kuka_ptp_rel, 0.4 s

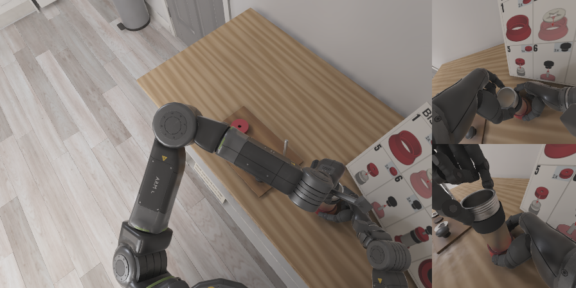R joints 72 14 -63 75 -91 48 -151, 554 126 882, -38 66 -64, 86 51 1, 57, tips 16 9 124, 24 79 125, 7 84 125, -10 43 56, -22 41 51. L joints 136 31 -119 105 81 -72 106, 550 131 997, 8 -15 -99, -87 -49 0, 29, tips 16 -16 124, 16 -75 125, 6 -44 65, -9 -40 58, -21 -40 52. Torso joints 206. Base. Camera 224 -10 1804, 16 47 -87, 84 -52 -13

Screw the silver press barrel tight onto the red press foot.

R: PTP_REL {A1 -0.10, A2 -0.05, A3 0.01, A4 -0.16, A5 0.08, A6 -0.02, A7 -0.19}
R: GRIP(42.5)
L: PTP_REL {A1 -5.87, A2 10.31, A3 5.26, A4 -3.60, A5 10.86, A6 17.04, A7 -48.44}
L: GRIP(13.4)
L: SET_thumb({thumb_x -1.2, thumb_y 0.2, thumb_z 0.8})
L: SET_index({index_x -0.3, index_y 0.6, index_z 0.2})
L: SET_middle({middle_x 0.0, middle_y -1.1, middle_z -3.2})
L: SET_ring({ring_x -1.0, ring_y -1.0, ring_z -0.5})
L: SET_little({little_x -0.4, little_y -1.2, little_z -1.2})
